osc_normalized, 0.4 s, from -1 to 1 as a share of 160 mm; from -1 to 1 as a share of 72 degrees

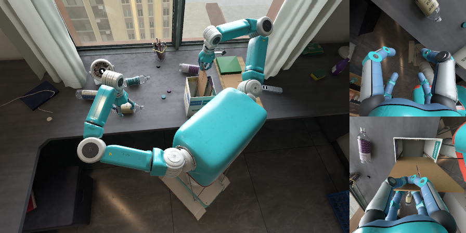R 316 -228 1122, 3 0 -100, -14 99 -1, 1, tips 0 -6 123, 6 0 123, 0 8 123, -8 0 123. L 434 247 1081, 0 0 -100, 72 -70 0, 70, tips 0 42 123, 42 0 123, 0 -42 123, -41 0 123. Base. Camera -107 458 1930, 33 -37 -87, -70 -71 4

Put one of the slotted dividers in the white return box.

[-0.002, 0.000, -0.464, 0.000, 0.000, 0.000, 1.00, 0.000, 0.000, 0.000, 0.000, 0.000, 0.006, 0.000, 0.000, 0.006, 0.000, 0.000, 0.006, 0.000, 0.000, 0.000, 0.000, 0.000, 0.000, -0.10, 0.000, 0.000, 0.000, 0.000, 0.000, 0.000, 0.000, 0.000, 0.000, 0.000, 0.000, 0.000, 0.001, 0.000, 0.001]
